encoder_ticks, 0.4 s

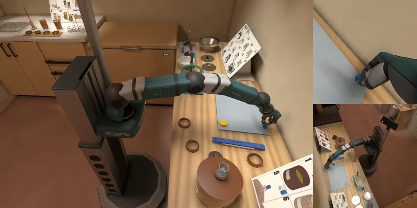R joints -8 75 41 27 0, 837 122 45, 0 0 -100, 99 13 0, 7, tips 16 31 124, 16 62 125, 7 44 67. Torso joints 661. Base. Camera 316 -597 872, -10 71 -70, 99 10 -4
1959,2901,2517,2352,2050,7,16,31,124,16,62,125,7,44,67,661,0,0,2048

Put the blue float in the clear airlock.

1976,2791,2671,2306,2049,0,16,37,123,17,56,124,7,45,64,661,0,0,2048
